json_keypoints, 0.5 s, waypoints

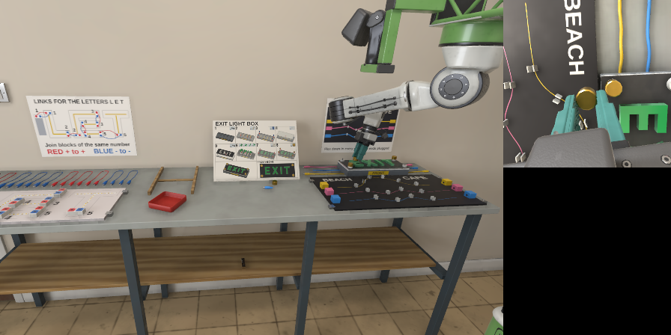R 828 -14 119, -6 27 -96, 99 14 -3, 24. Base. Camera -380 633 537, 93 -10 -36, -10 -100 2
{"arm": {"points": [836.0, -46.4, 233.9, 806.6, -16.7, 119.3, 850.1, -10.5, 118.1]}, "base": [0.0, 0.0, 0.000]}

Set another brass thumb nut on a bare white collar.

{"arm": {"points": [938.1, -43.9, 235.1, 921.3, -12.8, 120.0, 941.1, -9.7, 119.6]}, "base": [-0.2, -0.1, 0.000]}
